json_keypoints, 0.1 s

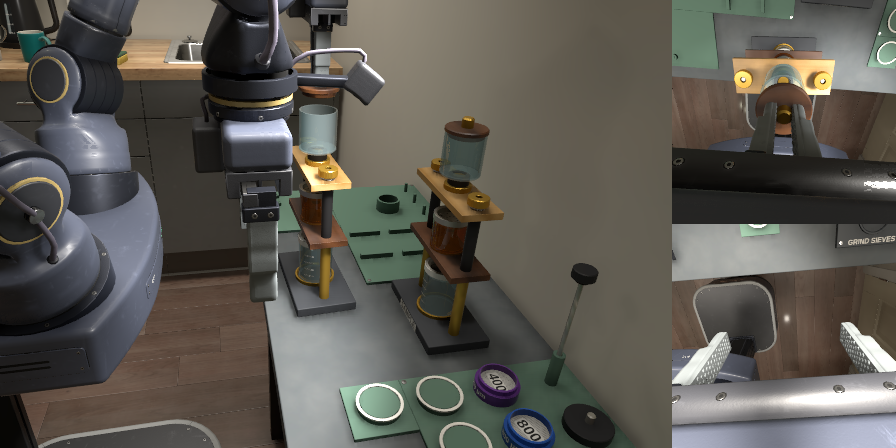R 303 -321 272, 0 0 -100, 0 -100 0, 110. L 422 2 348, 0 0 -100, -2 -100 0, 14. Base. Camera 276 -711 503, 22 86 -47, 97 -22 4
{"right": {"points": [303.2, -321.3, 391.9, 303.0, -256.3, 271.8, 303.0, -386.3, 271.9]}, "left": {"points": [422.1, 2.3, 467.9, 421.7, -15.0, 347.9, 422.3, 19.4, 347.9]}, "base": [0.0, 0.0, 0.000]}

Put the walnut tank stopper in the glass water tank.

{"right": {"points": [303.0, -321.2, 391.8, 302.9, -256.3, 271.7, 302.9, -386.3, 271.8]}, "left": {"points": [423.1, 2.4, 461.3, 422.9, -7.8, 341.3, 423.2, 12.5, 341.3]}, "base": [0.1, -0.1, 0.000]}
